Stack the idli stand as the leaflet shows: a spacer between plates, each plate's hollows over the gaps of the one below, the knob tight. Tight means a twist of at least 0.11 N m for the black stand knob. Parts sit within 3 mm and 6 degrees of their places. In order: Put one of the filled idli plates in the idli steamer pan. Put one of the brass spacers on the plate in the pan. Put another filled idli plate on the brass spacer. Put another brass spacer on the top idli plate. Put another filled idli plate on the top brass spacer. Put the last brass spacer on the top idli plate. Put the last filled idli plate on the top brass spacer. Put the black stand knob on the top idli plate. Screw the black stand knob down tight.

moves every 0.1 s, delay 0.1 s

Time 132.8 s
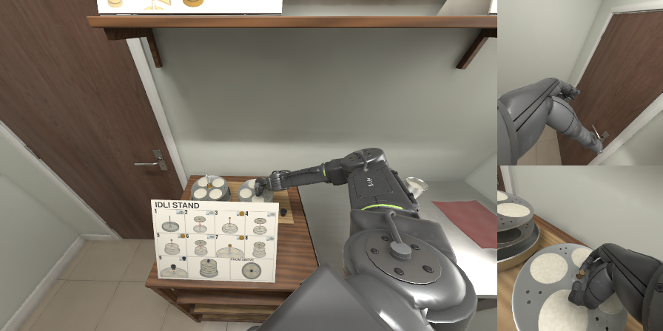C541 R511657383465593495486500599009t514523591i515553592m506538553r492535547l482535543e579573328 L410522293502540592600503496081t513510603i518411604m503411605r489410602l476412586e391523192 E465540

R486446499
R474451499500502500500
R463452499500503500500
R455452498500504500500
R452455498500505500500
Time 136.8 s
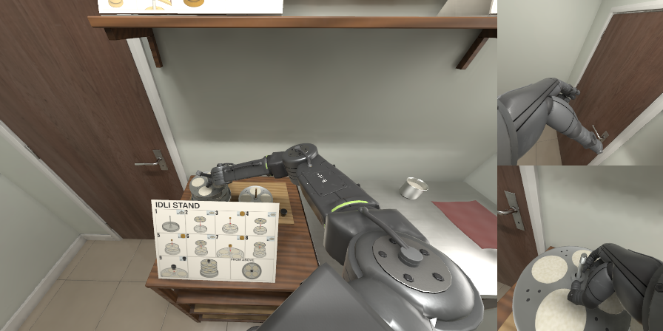C541 R455644383450587502505500600009t515524591i515553592m506538553r492536547l482535543e541575336 L410522293502540592600503496081t513510603i518411604m503411605r489410602l476412586e392523192 E465540

R501500499
R501500499500499500500
R501500500500495500500
R501500500500492500500
R501500500500493500500
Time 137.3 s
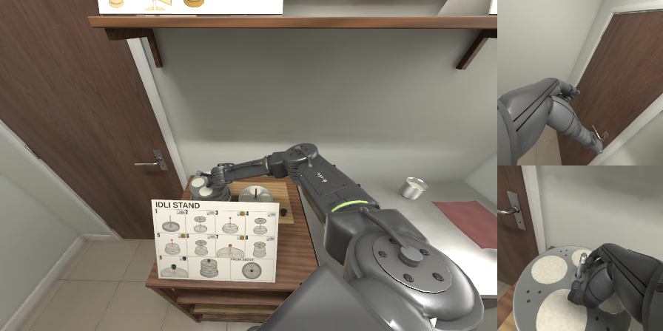C541 R455644383450587501502500600009t515524591i515553592m506538553r492536547l482535543e541575336 L410522293502540592600503496081t513510603i518411604m503411605r489410602l476412586e392523192 E465540

hold
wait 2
R501499499t500510495i502489494
Rt500505498i501495498
R500498499t500499500i500500501
R500495499i500501500
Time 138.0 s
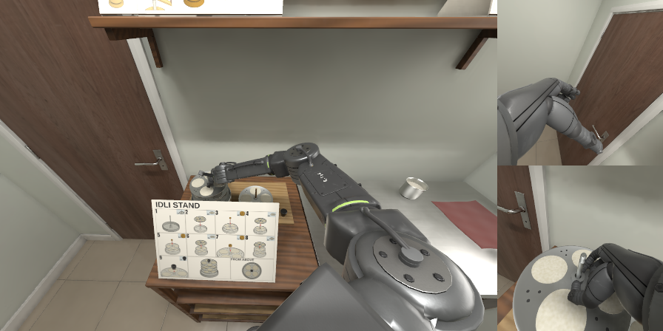C541 R455644383450587499497500600009t515523591i515553592m506538553r492536547l482535543e542575336 L410522293502540592600503496081t513510603i518411604m503411605r489410602l476412586e392523192 E465540

R500480499t500498500i500502500
R501463499t500501500i500500499
R505449498500498499500t500499500i500503500m500500501r500500501l500500501e514470505
R510446495501496499500t499495500i499506500m500499504r500499504e520468504
R521460492502490497500t499496500m500498506r500499503l501498504e527472502
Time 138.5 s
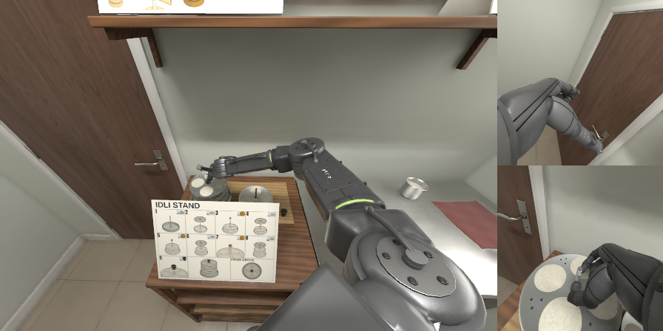C541 R455635383450587499497500600011t515522591i515555592m506538553r492536547l482535543e545570337 L410522293502540592600503496081t513510603i518411604m503411605r489410602l476412586e392523191 E465540

R531480488503483496500m500499506r500499506l500499503
R539496486504478494500i500501499m500500505r500499504l500499504
R544504485505476494500r500499504l500499503
R546508484505476494500m500500502r500500502
R546509483505476494500
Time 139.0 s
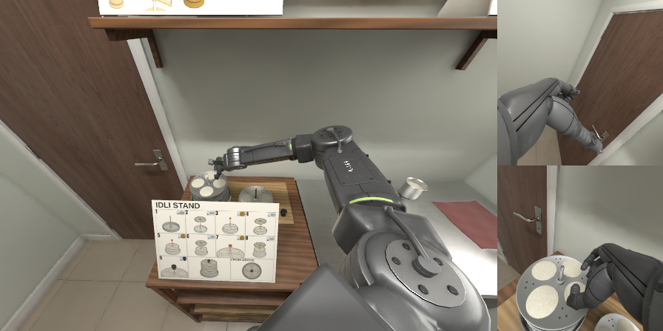C541 R467627379457590493475496597017t514518591i514560591m506537561r492534554l482533548e559562337 L410523293502540592600503496081t513510603i518411604m503411605r489410602l476412586e392523192 E465540

R546509482505475493500l501500501
R546510482505475493500
R546510483505475494500e531490488
R546510483505476494500e531495487
R545510483505476494500e531501484
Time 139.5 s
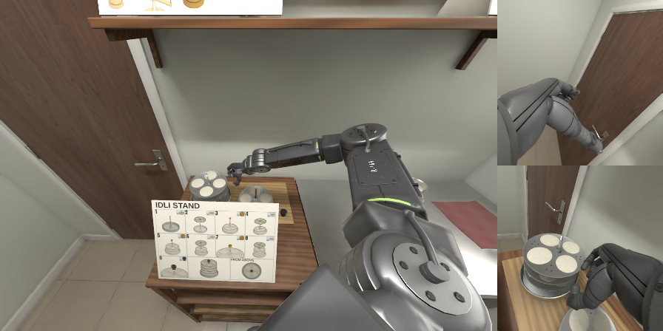C541 R486631373469594487444492582017t514518591i514560591m506536562r492534556l482533550e575558332 L410523293502540592600503496081t513510603i518411604m503411605r489410602l476412586e391524192 E465540

R545510483505476493500e530505483
R544511482505475493500
R543513482505475494500
R543517482505475494500
R545522482505477494500
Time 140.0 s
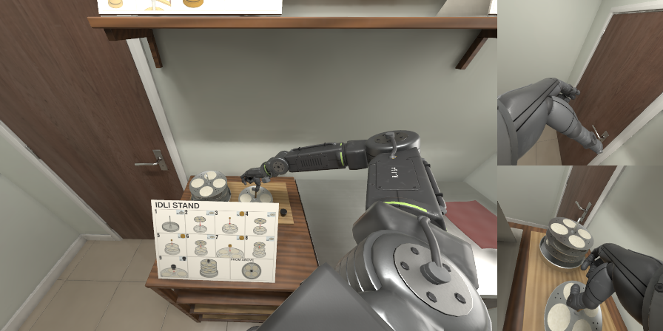C541 R504635367482597486419493558017t514518591i514560591m506536562r492534556l483533550e587559325 L410522293502540592600503496081t513510603i518411604m503411605r489410602l476412586e391523192 E465540

R548530481504479495500
R550538481504481495500
R551545481504482495500
R549548482504483495500
R542543484503486496500
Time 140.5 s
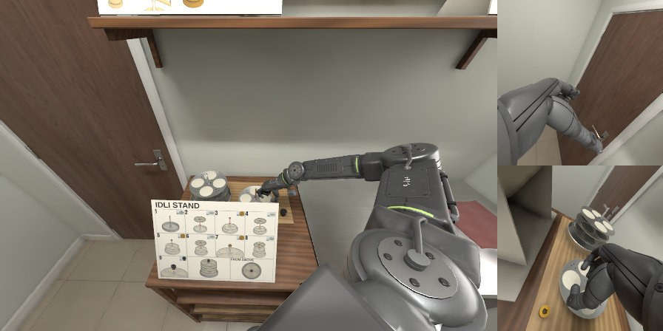C541 R524648360493599489405497532017t514518591i514560591m506536562r492534556l483533550e595563319 L410522294502540592600503496081t513510603i518411604m503411605r489410602l476412586e391523192 E465540

R533535487502489497500
R521522491502493498500
hold
hold
hold
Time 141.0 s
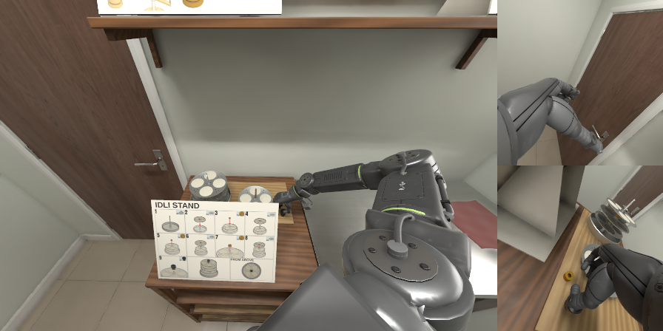C541 R537662356498600491402500518017t514518591i514560591m506536562r492534556l483533550e595567318 L409523294502540592600503496081t513510603i518411604m503411605r489410602l476412586e391523192 E465540

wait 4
R499499499
hold
R499499498
hold
hold
hold
R494508500500501500500
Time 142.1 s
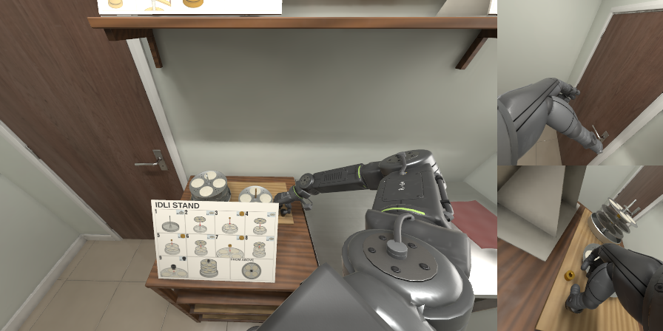C541 R537662356498600492402500517017t514518591i514560591m506536562r492534556l483533550e596567318 L409523294502540592600503496081t513510603i518411604m503411605r489410602l476412586e391523192 E465540

R487517500501503500500
R483524501501504499500
R483525501502504499500
R488524500
R493521499t500503499i500497500
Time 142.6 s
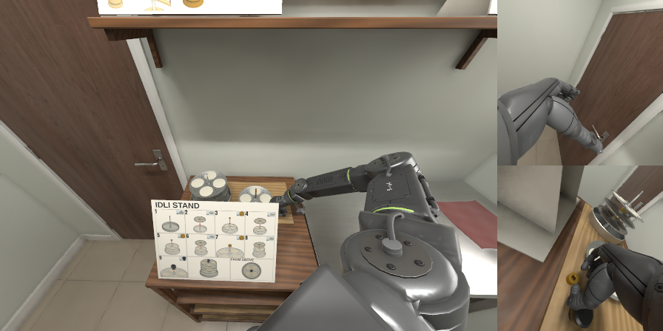C541 R532669357499600492402500521017t514518591i514560591m506536562r492534556l483533550e591571321 L409523294502540592600503496081t513510603i518411604m503411605r489410602l476412586e391523192 E465540

R497517499t501506499i501495500
R499512499e497514498
R500507499t500503500i500495500e499510498
Ri500495500e500506498
Rt500501500
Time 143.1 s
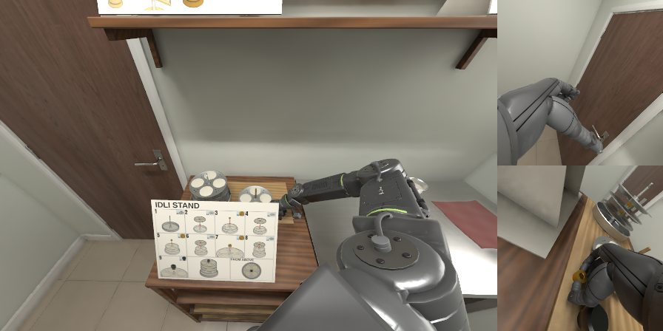C541 R531675357499600493402500522009t515524590i515554591m506536562r492534556l483533550e588576322 L410522293502540592600503496081t513510603i518411604m503411605r489410602l476412586e391523192 E465540

Rt500499500i500499500
Rt500502498i500498498m500500499r500500499l500500499
Rt500505497i501495497m500500497r500500497l500500498
hold
Rt500506499i501493498m500500497l501500498
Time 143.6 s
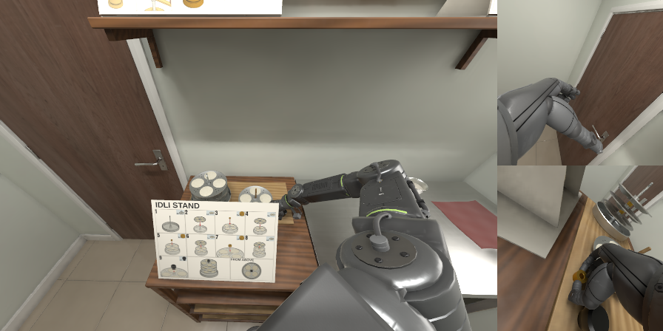C541 R531676357499600493402500522008t515524590i515553591m506536560r492534554l482533548e588577321 L410523294502540592600503496081t513510603i518411604m503411605r489410602l476412586e391523192 E465540

Rm500500497r500500498l501500498
Rt501506498r500500498
Rm500500497r500500498l500500498
R501498499
R501495499m500500498r500500498l500500498
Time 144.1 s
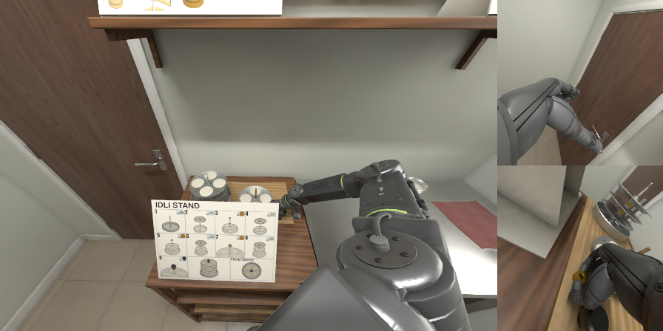C541 R531676357499600493402500522008t515524590i515552592m506537556r492534551l483533545e588577321 L409523294502540592600503496081t513510603i518411604m503411605r489410602l476412586e391523192 E465540

R500491499
R500485499m500501498r500500498l500501499
R499479499
R496472500500502500500
R488464503500504500500r499501499l500501499
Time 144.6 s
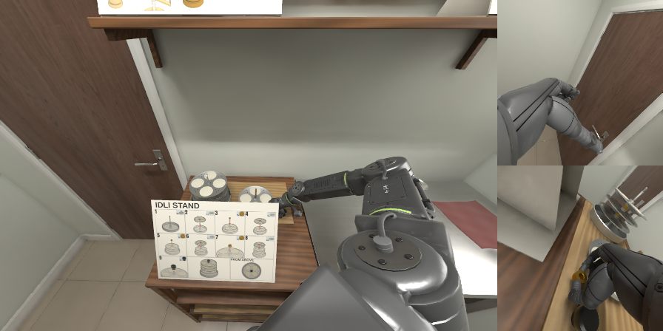C541 R531671357499600493402500522008t515524590i515552592m506537553r492534549l482534544e590574321 L410523294502540592600503496081t513510603i518411604m503411605r489410602l476412586e391523192 E465540

R477457507500507501500
R465453512500511501500
R455451515500514500500
R450450517500516500500r500501499l500501500
R449450517500517500500
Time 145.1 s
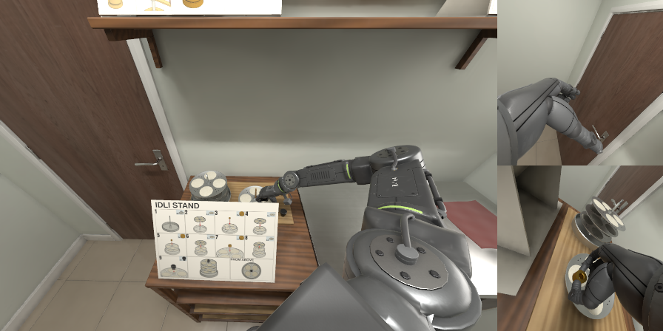C541 R519653361498600493406500534008t515524590i515552592m506538553r491535548l482534543e591566322 L409523294502540592600503496081t513510603i518411604m503411605r489410602l476412586e391523192 E465540

R449450518500517501500
R449450518500517501500
R449450518501517500500
R447452518501517500500
R444457519501518500500
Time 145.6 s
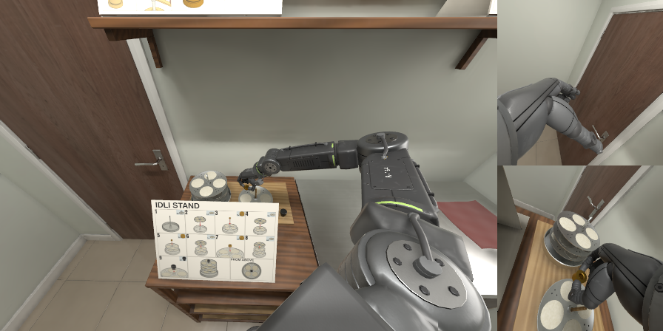C541 R498634368497600494416501555008t515524590i515552592m506538553r491535547l482535543e582561328 L410523293502540592600503496081t513510603i518411604m503411605r489410602l476412586e391523192 E465540

R440466521500519500500
R436477522500520501500
R434486523501521501500
R432493523501521501500e424501515
R437497521501519500500
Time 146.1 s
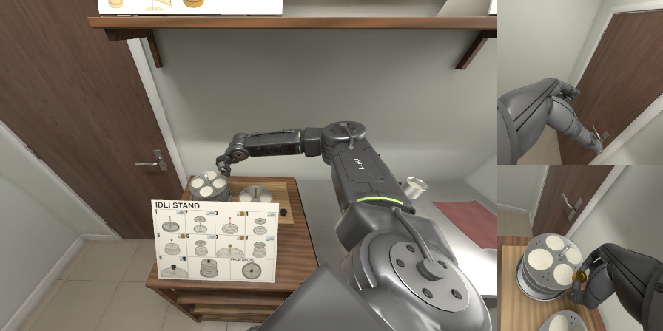C541 R473622377495600495434501575008t515524590i515552592m506538553r491535547l482535543e562558336 L410523293502540592600503496081t513510603i518411604m503411605r489410602l476412586e392523192 E465540

R447499517501516500500
R463500512501512500500
R480500506
hold
hold
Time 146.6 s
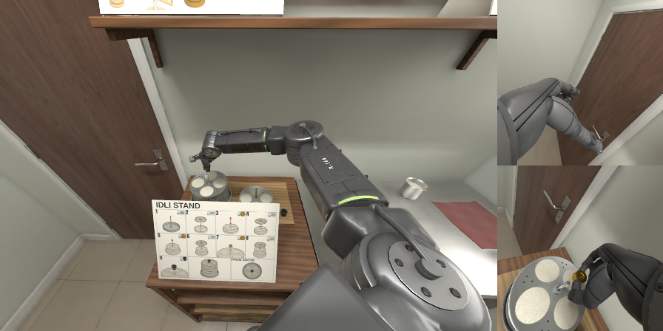C541 R455622383495600496449501586008t515524590i515552592m506538553r491535547l482535543e539559338 L410523293502540592600503496081t513510603i518411604m503411605r489410602l476412586e392523192 E465540

R501500499
hold
hold
hold
R501510498502500500500
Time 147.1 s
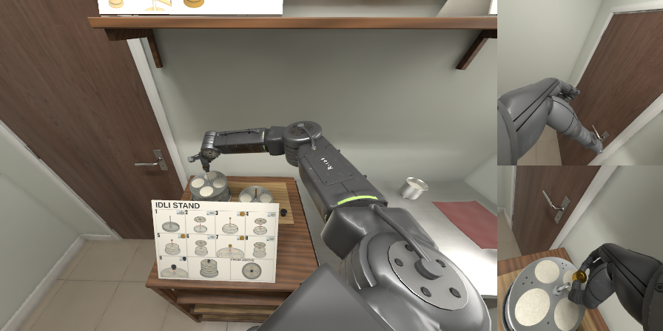C541 R455622383494600496450500586008t515524590i515552592m506538553r491535547l482535543e538560337 L410523293502540592600503496081t513510603i518411604m503411605r489410602l476412586e392523192 E465540

R502520498504500501500
R502523498
R502519498
R501514499
R501512499
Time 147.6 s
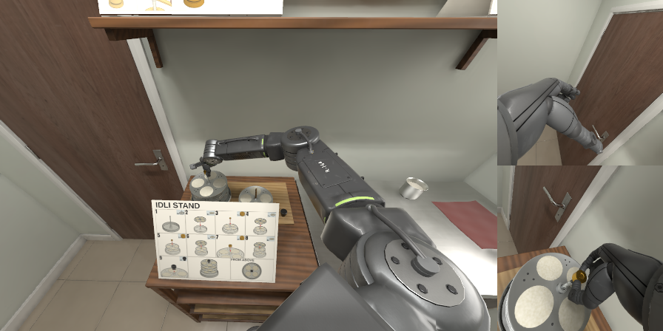C541 R455629383494600499450497586008t515524590i515552592m506538553r491535547l482535543e538563337 L410523293502540592600503496081t513510603i518411604m503411605r489410602l476412586e392523192 E465540

R500510499
R501509499
R501507499498500503500
R501505499496500507500
R502503499495500510500
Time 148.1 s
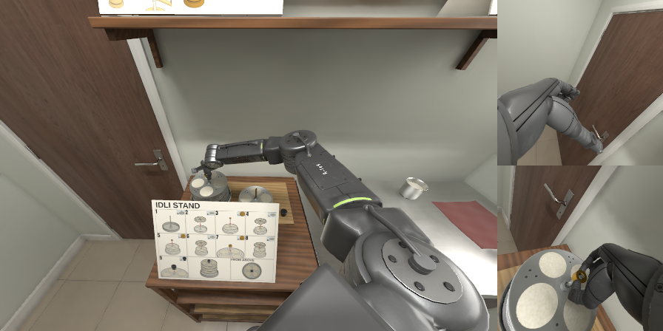C541 R455634383492600498450497586008t515524590i515552592m506538553r491535547l482535543e537566337 L410523293502540592600503496081t513510603i518411604m503411605r489410602l476412586e392523192 E465540

R502505499494500511500e508506500
R502514499496500508500e502509499
R501522499
R500523499499500502500
R500519498
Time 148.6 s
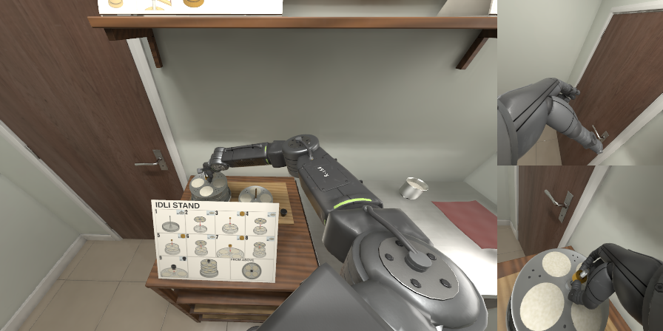C541 R454639383481598492450497586008t515524590i515552592m506538553r491535547l482535543e539569337 L410522293502540592600503496081t513510603i518411604m503411605r489410602l476412586e392523192 E465540

R501511498
R501505498
hold
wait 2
Rt500504498i501495497r500501500
R501499499t500501499i500498499r500501500
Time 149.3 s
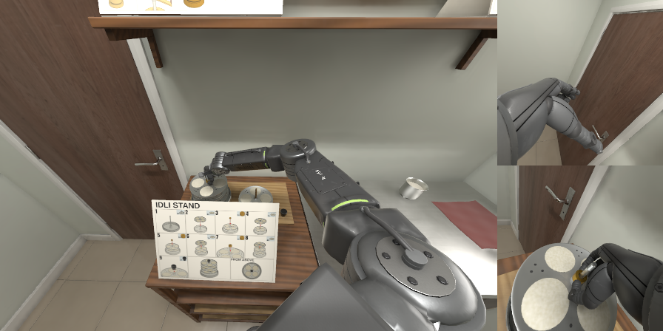C541 R455642383481598492450497586008t515525590i515552592m506538553r491536547l482535543e538572336 L410523293502540592600503496081t513510603i518411604m503411605r489410602l476412586e392523192 E465540

R501498499t500499500i500501500r500499500
R502496500t500498500i500501500r500499500
R509488504t500497500i500502500
R520480508t500499500i500501500
R536479508500505501500t499497500i499503500
R549483504499510503500t499496500i499506500m500499504r500499502l500500502
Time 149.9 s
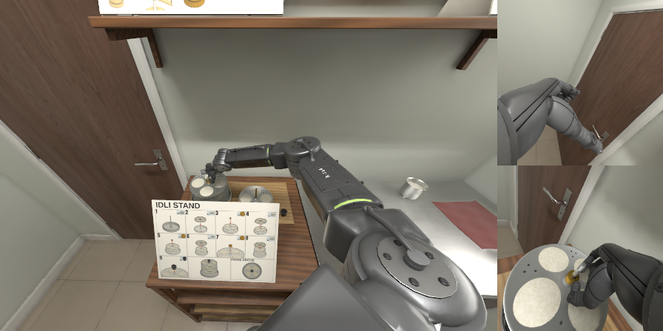C541 R458639385481598492450497587012t515522590i515555592m506538553r492535547l482535543e541570337 L410523293502540592600503496081t513510603i518411604m503411605r489410602l476412586e392523192 E465540

R558489497498515505500t499497500m500500505r500499505l500498504e553492497
R562493491497519506500m500500505l501497504
R563497487497521506500m500500505l501499504
R562499486497522506500m500499504r500500502l500500502
R560506487497521506500l500500502
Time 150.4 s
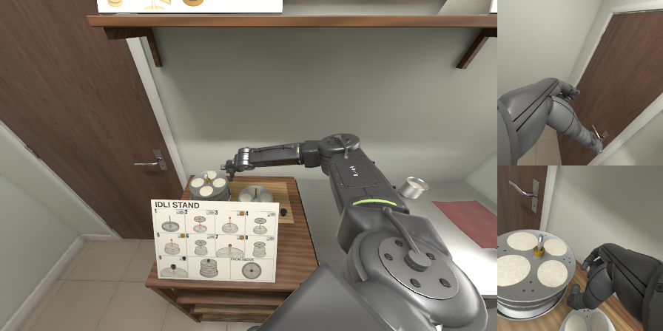C541 R478634384474596494469497595018t514518590i514560592m506537559r492534552l482533547e562567335 L410522293502540592600503496081t513510603i518411604m503411605r489410602l476412586e392523191 E465540

R559514488497519505500m500500502r500500502
R557525490497515504500
R553533492498512503500r500500502l500500501
R545533494499509503500
R535528496499507502500
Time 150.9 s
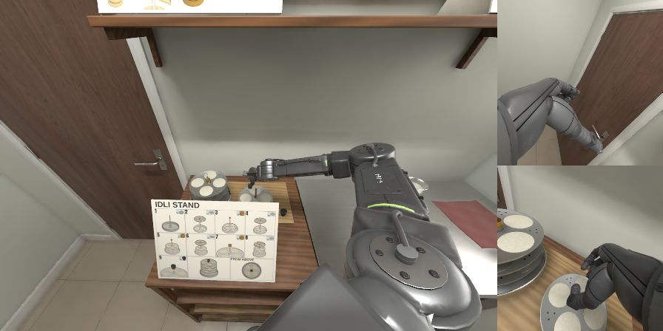C541 R504643381466594499495499600017t514518590i514561592m506537563r492534555l482533550e580569328 L410522293502540592600503496081t513510603i518411604m503411605r489410602l476412586e391523192 E465540

R522518497
hold
hold
hold
hold
hold
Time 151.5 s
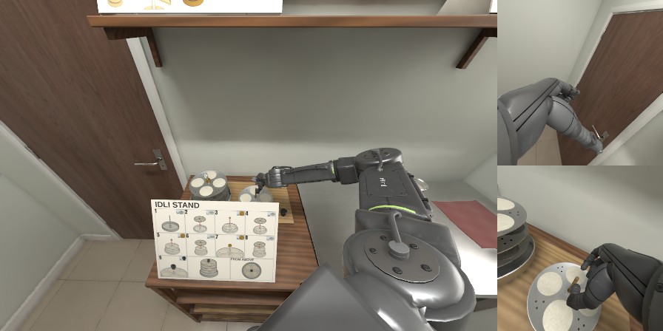C541 R511649380464593500500500600018t514518590i514561592m506537563r492534555l482533550e585570326 L410522293502540592600503496081t513510603i518411604m503411605r489410602l476412586e391523192 E465540

R500515501e490504505
R500532504
R499546506
R499551507
R499546504
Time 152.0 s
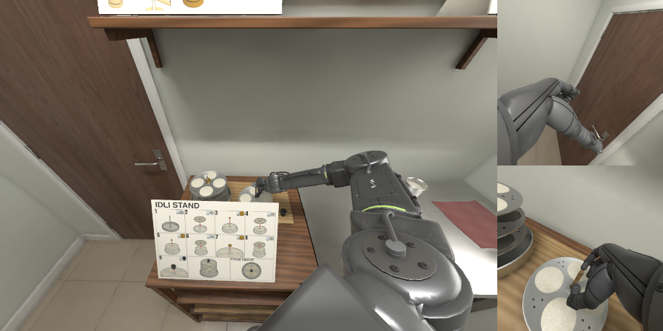C541 R511659382464593499499500600018t514518590i514561592m506537563r492534556l482533550e580574327 L410522294502540592600503496081t513510603i518411604m503411605r489410602l476412586e391523192 E465540

R500536502t500503500i500497499
R501525499t501505501i501495500
R501516499t501504500i501495500
R500509498t500503500i500495500
Rt499497500i500495500
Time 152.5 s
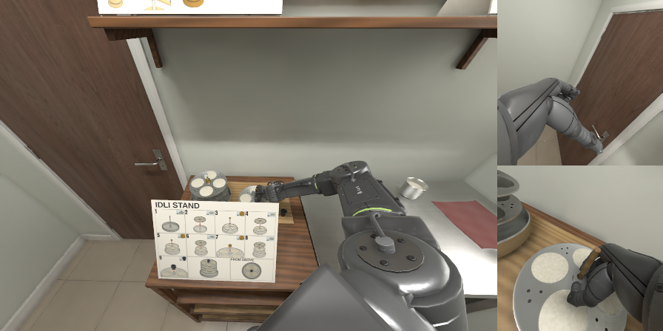C541 R511672383464593499499500600011t515522591i515556592m506537563r492534556l482533550e574583327 L410522293502540592600503496081t513510603i518411604m503411605r489410602l476412586e391523192 E465540

Rt499497500i500499500
Rt500503499i501496498m500500499r500500499
Rt500509497i501492496m500500497r500500497l501500498
Rt500513496i502489495
Rm500500497
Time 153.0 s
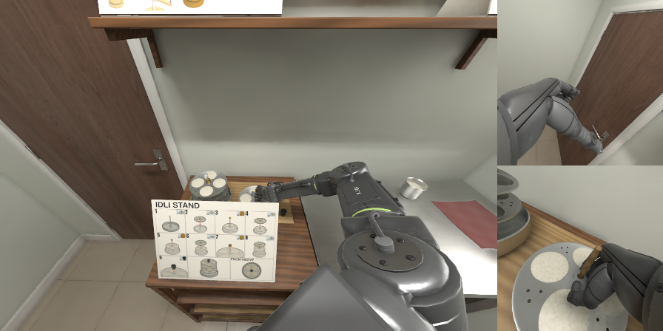C541 R511673384464593500500500600010t515523589i515553590m506537561r492534554l482533549e574583328 L409522294502540592600503496081t513510603i518411604m503411605r489410602l476412586e391523192 E465540

Rt500512496i502487495m500500497r500500498l501500498
Rr500500498
Rm500500497r500500498l500500498
R500501500
R500500500m500500497r500500498l500500498
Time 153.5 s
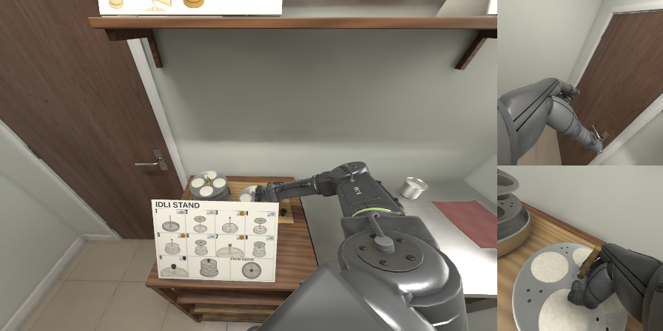C540 R511672384464593500500500600009t515523590i515554591m506537556r492534551l483533546e574583328 L409522294502539592600503496081t513510603i518411604m503411605r489410602l476412586e391523192 E465540

R500497500
R500493499
R500487499i503487493m500501499r500501498l500501499
R500479499t501508496i502491495m500501499l500501499
R500469499t501507497i501492496m500501499l500501499
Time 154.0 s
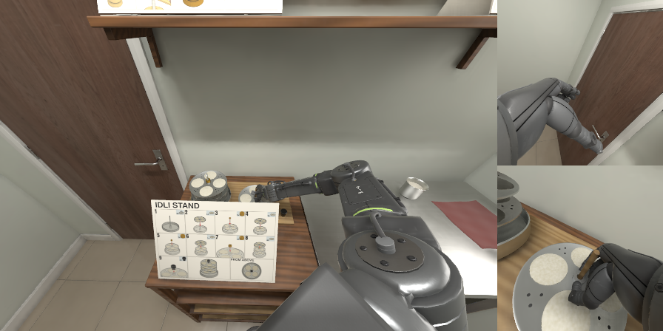C541 R511670383464593500500500600009t514523591i516553592m506537554r492534548l482534544e575582327 L410522293502540592600503496081t513510603i518411604m503411605r489410602l476412586e391523191 E465540

R500458499t502508496i501491495r500501499l500501499e512476502
R500450498t502509496i502490495e516471500
R500446499t502511495i502489494e518469498
R497447499500498500500t502512495i501488493r499501499
R493452499500495500500
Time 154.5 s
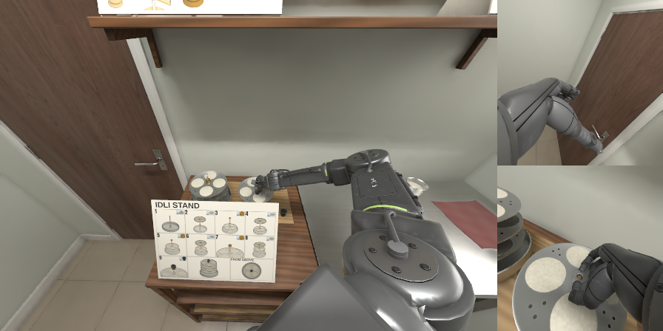C541 R511653383464593500500500600009t514524591i515553592m506538553r492535547l482535543e581573327 L410522293502540592600503496081t513510603i518411604m503411605r489410602l476412586e391523192 E465540

R485457499500491500500t502512494
R476460499500485500500
R469462499500481500500
R465462499500478500500
R463464499500477501500
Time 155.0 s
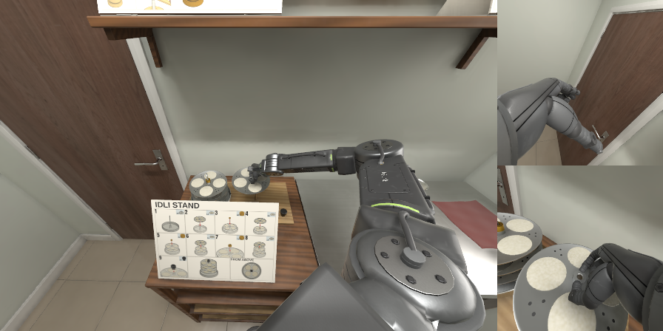C541 R503636383465594494483500598009t514524591i515553592m506538553r491536547l482535543e583566327 L410522293502540592600503496081t513510603i518411604m503411605r489410602l476412586e391523192 E465540

R462466499500477501500
R459470499500477500500
R453473500500478500500
R447479500500479500500e458494517
R440486500500480501500e448498518
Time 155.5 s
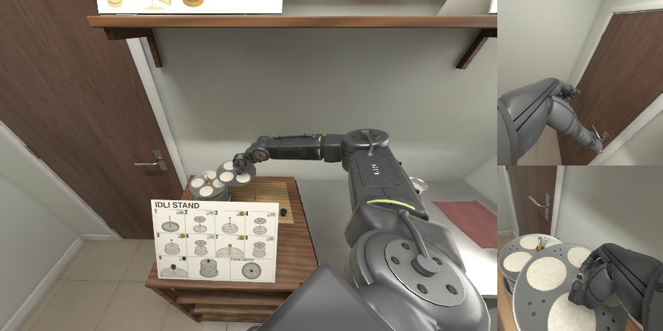C541 R486624383469593483453501588009t514524591i515553592m506538553r491536547l482535543e574561332 L410522293502540592600503496081t513510603i518411604m503411605r489410602l476412586e391523192 E465540

R437492500501481500500
R435495500501482500500
R441497499501484500500
R451498498500487501500
R466499498500490501500
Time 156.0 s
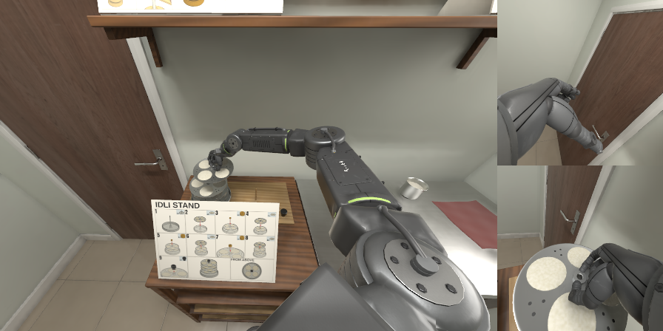C541 R461622383475594475431501573009t514524591i515553592m506538553r491536547l482535543e552563337 L410522293502540592600503496081t513510603i518411604m503411605r489410602l476412586e392523191 E465540

hold
hold
hold
hold
hold
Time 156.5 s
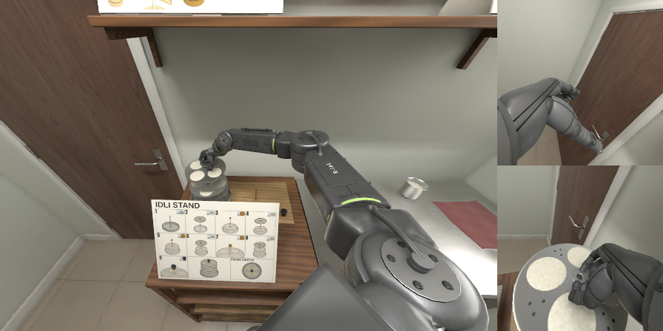C541 R455622382476593473427500568009t514524591i515553592m506538553r491536547l482535543e543565337 L410522293502540592600503496081t513510603i518411604m503411605r489410602l476412586e392523191 E465540

hold
hold
R500500499500504500500
R500500498500508501500
R501501498500512501500
R501501498500514502500
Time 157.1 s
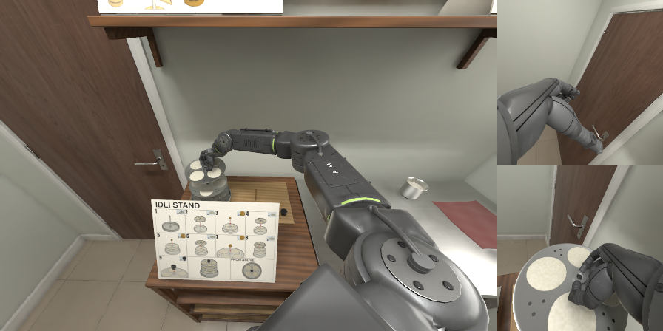C541 R454622383475593474429500570009t514524591i515553592m506538553r491536547l482535543e544565337 L410522293502540592600503496081t513510603i518411604m503411605r489410602l476412586e392523191 E465540

R501501499500513501500
R500502499499511501500e498493500
R500502498
R501503498
R501506498
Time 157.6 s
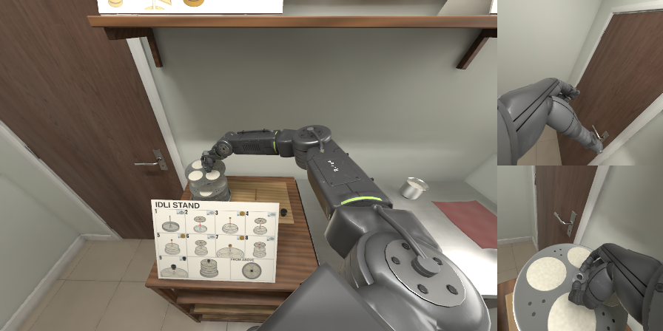C541 R454624383469593478442500581009t514524591i515553592m506538553r491536547l482535543e545562338 L410522293502540592600503496081t513510603i518411604m503411605r489410602l476412586e392523191 E465540

R501508498500501500500
R501509498
R501511498
R501517499
R501523499
